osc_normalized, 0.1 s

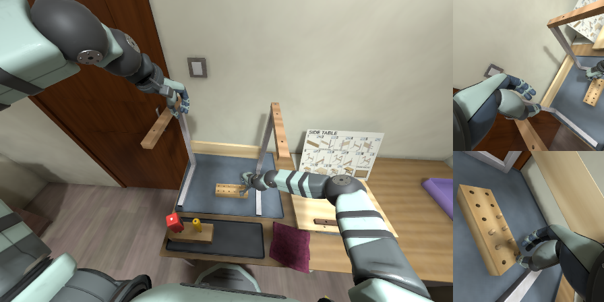R 560 -57 81, 1 -1 -100, 92 39 0, 18, tips 13 24 104, 20 55 106, 5 55 105, -8 34 55. L 505 182 564, 1 -1 -100, -95 31 -1, 18, tips 13 -24 104, 20 -55 105, 6 -55 105, -8 -34 55. Base. Head 6 48. Camera 134 8 821, 67 6 -74, 10 -100 0

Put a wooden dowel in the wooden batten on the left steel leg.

[-0.002, 0.001, -0.029, 0.000, 0.000, 0.000, 0.54, 0.000, 0.000, 0.000, 0.000, 0.000, 0.000, 0.000, 0.000, 0.000, 0.000, 0.000, 0.000, 0.000, 0.000, 0.000, 0.000, 0.000, 0.000, 0.55, 0.000, 0.000, 0.000, 0.000, 0.000, 0.000, 0.000, 0.000, 0.000, 0.000, 0.000, 0.000, 0.000, 0.000, 0.000, 0.000, 0.000]
